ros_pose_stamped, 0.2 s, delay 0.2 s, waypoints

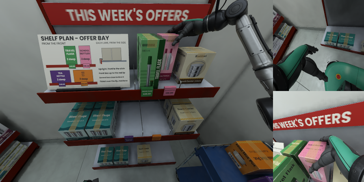R 619 -169 1357, 10 78 -62, 98 4 20, 96, tips 15 -13 123, 21 109 123, 4 107 126, -13 105 122, -28 110 98. L 165 257 626, -4 -31 -95, -66 -71 26, 96, tips 15 12 123, 21 -106 124, 4 -106 125, -12 -107 122, -28 -104 102. Base. Head 0 36. Camera 101 0 1427, 79 0 -61, 0 -100 0
right_pose: {position: {x: 0.6192, y: -0.1692, z: 1.3569}, orientation: {x: -0.595, y: -0.677, z: -0.359, w: 0.244}}
right_gripper: {position: 0.0960}
right_thumb: {thumb_x: 0.0155, thumb_y: -0.0133, thumb_z: 0.1226}
right_index: {index_x: 0.0210, index_y: 0.1086, index_z: 0.1228}
right_middle: {middle_x: 0.0037, middle_y: 0.1068, middle_z: 0.1258}
right_ring: {ring_x: -0.0125, ring_y: 0.1049, ring_z: 0.1220}
right_little: {little_x: -0.0279, little_y: 0.1098, little_z: 0.0985}
left_pose: {position: {x: 0.1646, y: 0.2568, z: 0.6257}, orientation: {x: 0.924, y: -0.348, z: 0.038, w: 0.153}}
left_gripper: {position: 0.0960}
left_thumb: {thumb_x: 0.0151, thumb_y: 0.0120, thumb_z: 0.1231}
left_index: {index_x: 0.0211, index_y: -0.1057, index_z: 0.1242}
left_middle: {middle_x: 0.0040, middle_y: -0.1062, middle_z: 0.1253}
left_ring: {ring_x: -0.0125, ring_y: -0.1069, ring_z: 0.1215}
left_little: {little_x: -0.0281, little_y: -0.1044, little_z: 0.1022}
base: {forward: 0.0000, left: 0.0000, turn_left: 0.000}
head: {pan: 0.001, tilt: 0.627}

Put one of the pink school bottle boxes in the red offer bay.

right_pose: {position: {x: 0.6184, y: -0.1769, z: 1.3787}, orientation: {x: -0.596, y: -0.677, z: -0.357, w: 0.245}}
right_thumb: {thumb_x: 0.0158, thumb_y: -0.0140, thumb_z: 0.1219}
right_index: {index_x: 0.0211, index_y: 0.1076, index_z: 0.1231}
right_middle: {middle_x: 0.0038, middle_y: 0.1067, middle_z: 0.1256}
right_ring: {ring_x: -0.0122, ring_y: 0.1067, ring_z: 0.1218}
right_little: {little_x: -0.0279, little_y: 0.1059, little_z: 0.1011}
left_pose: {position: {x: 0.1652, y: 0.2566, z: 0.6256}, orientation: {x: 0.924, y: -0.348, z: 0.038, w: 0.153}}
base: {forward: 0.0004, left: 0.0001, turn_left: 0.001}
head: {pan: 0.006, tilt: 0.629}
